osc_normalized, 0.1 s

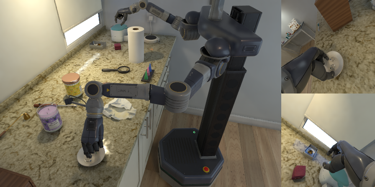R 554 -556 200, 40 -10 -91, 89 -22 41, 16, tips 15 25 124, 15 68 125, 6 44 74, -10 40 66, -21 39 60. L 606 501 40, 0 0 -100, -9 -100 0, 29, tips 15 -16 124, 15 -77 125, 6 -43 74, -10 -40 66, -21 -40 59. Base. Camera 423 985 678, -2 -80 -61, -100 3 -1

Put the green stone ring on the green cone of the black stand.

[0.000, 0.000, 0.000, 0.000, 0.000, 0.000, 0.67, 0.000, 0.000, 0.000, 0.000, 0.000, 0.000, 0.000, 0.000, 0.000, 0.000, 0.000, 0.000, 0.000, 0.000, 0.000, -0.002, 0.003, -0.026, 0.000, 0.005, 0.008, 0.67, 0.000, -0.019, 0.001, 0.000, 0.024, 0.000, 0.000, 0.000, 0.000, 0.000, 0.000, 0.000, 0.000, 0.000, 0.000, 0.000, 0.000, 0.000]
